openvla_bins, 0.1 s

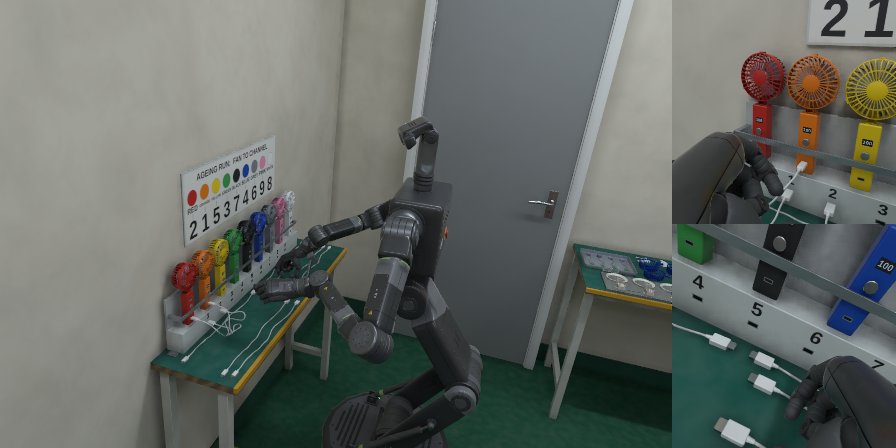R -203 221 2015, -16 98 13, -94 -19 28, 12, tips 17 28 106, 17 66 107, 7 44 74, -10 40 66, -21 39 60. L -242 231 1659, -57 38 73, 82 21 54, 12, tips 17 -28 106, 17 -66 108, 6 -44 74, -10 -40 66, -21 -39 60. Base. Camera 1023, 7 -92 -38

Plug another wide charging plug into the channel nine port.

128 133 128 128 128 128 32 128 128 128 128 128 128 128 128 128 128 128 128 128 128 128 128 128 128 128 128 128 33 128 128 128 128 128 128 128 128 128 128 128 128 128 128 128 128 128 128
